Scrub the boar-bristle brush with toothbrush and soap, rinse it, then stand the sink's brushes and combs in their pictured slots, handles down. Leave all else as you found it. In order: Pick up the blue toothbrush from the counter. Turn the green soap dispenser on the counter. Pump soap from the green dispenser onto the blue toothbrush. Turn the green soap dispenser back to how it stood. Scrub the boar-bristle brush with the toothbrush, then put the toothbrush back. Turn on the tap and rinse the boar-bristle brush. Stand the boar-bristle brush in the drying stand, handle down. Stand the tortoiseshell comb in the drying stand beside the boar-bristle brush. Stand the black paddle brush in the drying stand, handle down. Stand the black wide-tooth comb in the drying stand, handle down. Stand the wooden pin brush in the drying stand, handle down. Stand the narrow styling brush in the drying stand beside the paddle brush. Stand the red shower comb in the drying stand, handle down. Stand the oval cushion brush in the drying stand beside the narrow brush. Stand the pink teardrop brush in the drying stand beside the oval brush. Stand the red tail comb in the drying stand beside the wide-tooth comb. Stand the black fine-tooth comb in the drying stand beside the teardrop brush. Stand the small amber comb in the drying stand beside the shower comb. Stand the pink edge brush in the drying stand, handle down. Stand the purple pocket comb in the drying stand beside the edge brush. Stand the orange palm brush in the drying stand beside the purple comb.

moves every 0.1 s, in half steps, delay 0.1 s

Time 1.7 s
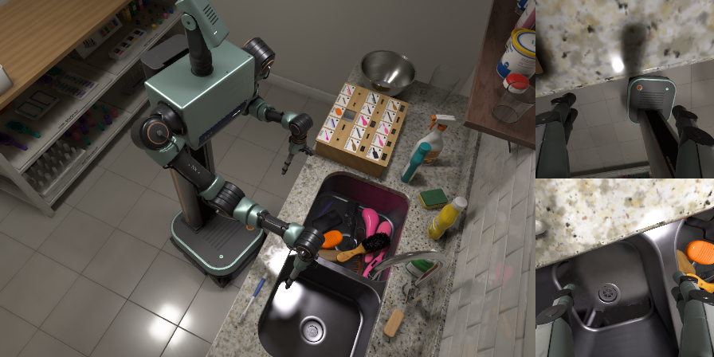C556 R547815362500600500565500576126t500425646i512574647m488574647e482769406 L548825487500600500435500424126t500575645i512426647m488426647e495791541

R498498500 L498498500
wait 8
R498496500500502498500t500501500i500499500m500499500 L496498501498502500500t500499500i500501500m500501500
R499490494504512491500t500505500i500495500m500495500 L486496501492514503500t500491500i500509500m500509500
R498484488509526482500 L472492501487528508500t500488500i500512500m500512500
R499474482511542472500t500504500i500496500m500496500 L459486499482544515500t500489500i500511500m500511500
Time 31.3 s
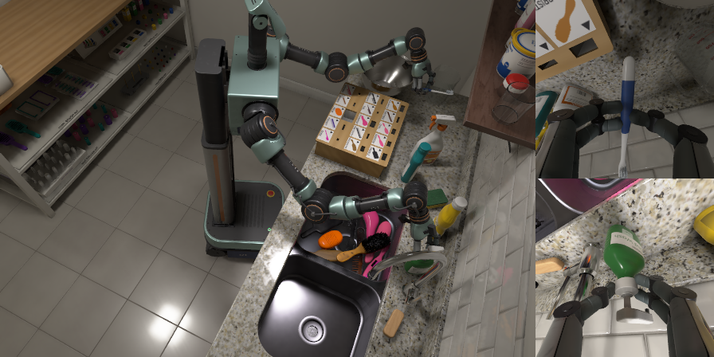C556 R647783366540582459571501570022t500481645i512521646m488520646e559777406 L682769539544585471573485567007t500514629i512490630m488491630e588760562

R492494503500452500500
R492496503500456500500
R492496503500460500500
R494502503500472500500
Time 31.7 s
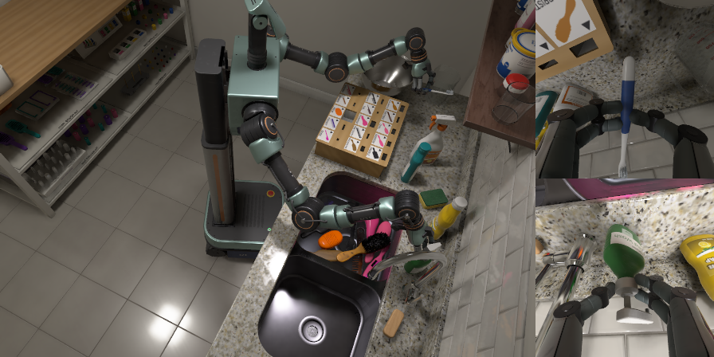C556 R647783367551582474545501589022t500481645i512521646m488520646e550776397 L682769539544585471573485567007t500514629i512490630m488491630e588760562

R496502503
R496502503
hold
hold
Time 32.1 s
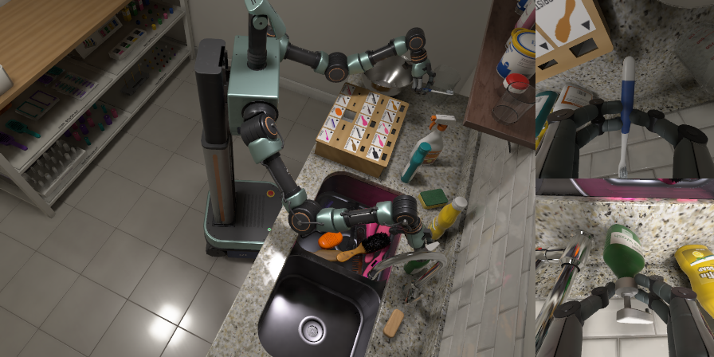C556 R647784367553582479537501593022t500481645i512521646m488520646e547775394 L683769539544585471573485567007t500514629i512490630m488491630e588760562

hold
R496498503
R496500503t500512496i500490497m500491497
Rt500504499i500496499m500497499
Rt500499500i500501500m500501500
R498500500t500498500i500502500m500502500
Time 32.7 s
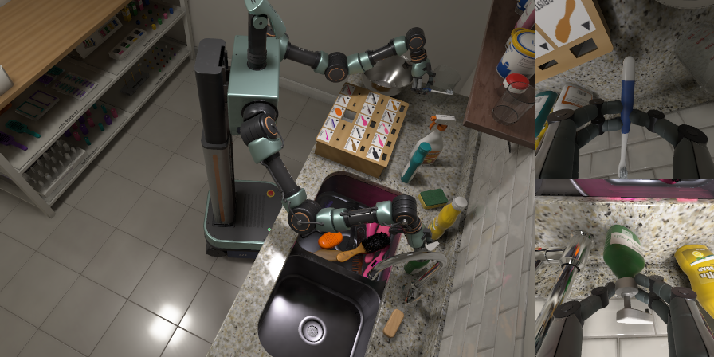C556 R646784367553582478537500593023t500481645i512521646m488521646e547775394 L682769540544585471573485567007t500514629i512490630m488491630e588760562

Rt500497500i500503500m500503500
Rt500496500i500504500m500504500
Rt500487500i500512500m500513500
Rt500487500i500510500m500511500
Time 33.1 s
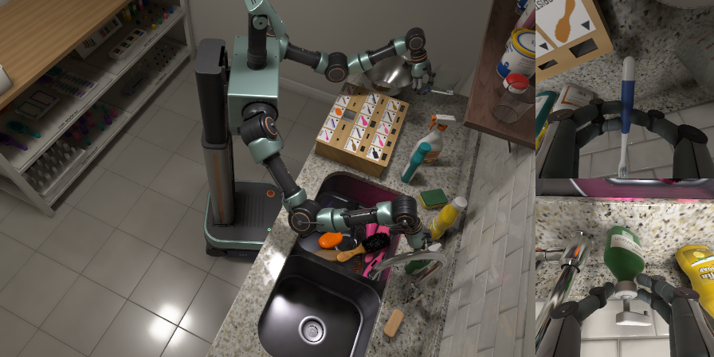C556 R647785367553582479537500593030t500477646i512525646m488524646e547775394 L683769539544585471573485567007t500514629i512490630m488491630e588760562

hold
Ri500503500
hold
hold
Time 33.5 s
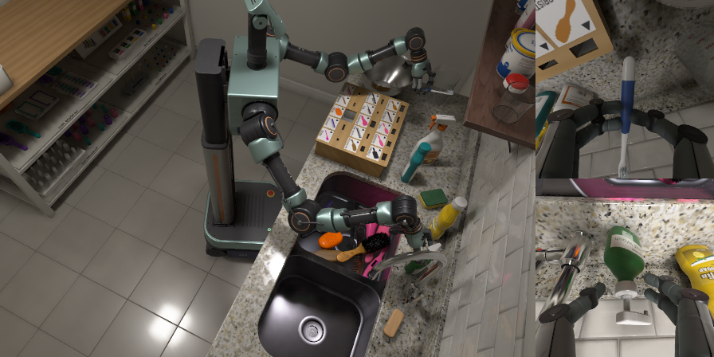C556 R647785367553582478537500593053t500464646i512534646m488535646e547775394 L682769539544585471573485567007t500514629i512490630m488491630e588760562

R496494503 L496494501
R491484506 L491476496
R481470508 L484450489502498498500
R468446512 L472420481503496493500
R460424517502500498500t500504500i500496500m500496500 L465402474503496491500
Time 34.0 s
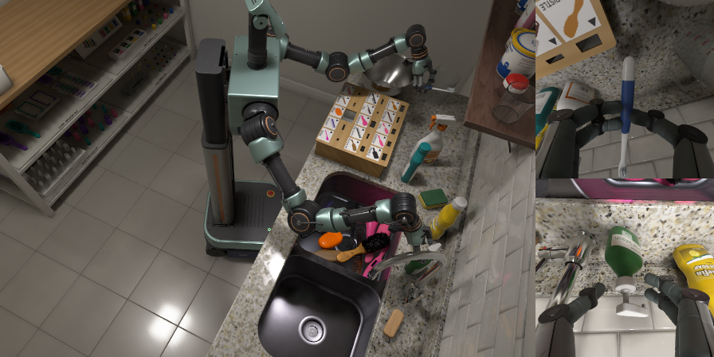C556 R645781368553582478537501593053t500464646i512534646m488535646e547775393 L681763538545585472572483567007t500514629i512490630m488491630e588758561

R477402531508508486500t500505500i500495500m500495500 L460392469504494489500
R500394543516518475500t500505500i500495500 L460396471506492489500
R518388554524524465500t500505500i500495500m500495500 L465414474504492489500
R524388555527524460500t500506500i500495500m500495500 L472438481502494489500
